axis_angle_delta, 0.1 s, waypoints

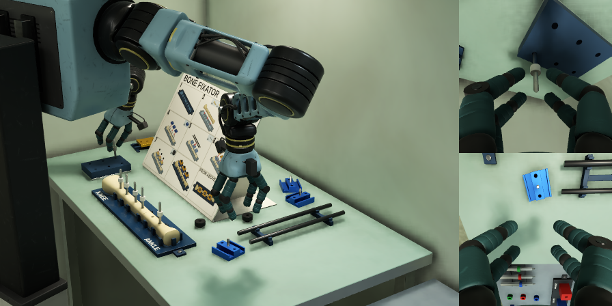R 274 -277 141, 0 0 -100, 95 -31 0, 43, tips 19 -29 131, 19 30 132, -19 29 131, -19 -29 131. L 463 368 76, -9 41 -91, -98 -21 0, 24, tips 18 20 131, 19 -20 131, -19 -20 131, -19 20 131. Base. Camera -747 -1120 795, 71 60 -37, 65 -76 0

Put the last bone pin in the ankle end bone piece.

right position: 0.0 0.0 0.0; rotation: -0.93 0.09 -0.35 0.1; gripper: 4.3; index: 0.0 0.0 0.0; middle: 0.0 0.0 0.0; ring: 0.0 0.0 0.0
left position: -0.1 0.0 -0.5; rotation: -0.31 -0.88 -0.35 0.4; gripper: 2.5; thumb: 0.0 0.1 0.0; index: 0.0 0.0 0.0; middle: 0.0 0.1 -0.1; ring: 0.0 -0.1 0.0
base: -0.1 0.0 0.0
